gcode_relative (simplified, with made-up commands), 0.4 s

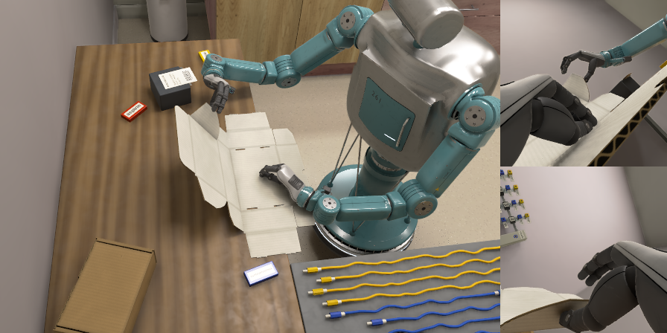R 624 -266 946, 70 62 -34, -7 53 84, 52, tips 16 13 125, 21 80 126, 4 80 125. L 553 -83 790, 26 -78 -56, -18 53 -83, 0, tips 14 -50 121, 23 -53 126, 4 -51 126. Base. Camera 1162 553 1940, -40 -47 -79, -81 59 6

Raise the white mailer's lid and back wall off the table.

T1 G91 G1 X-6.5 Y-45.0 Z-8.9 A-4.0 B5.3 C-0.4 S51.3
T1 M100 (thumb) -1.3 0.1 0.0
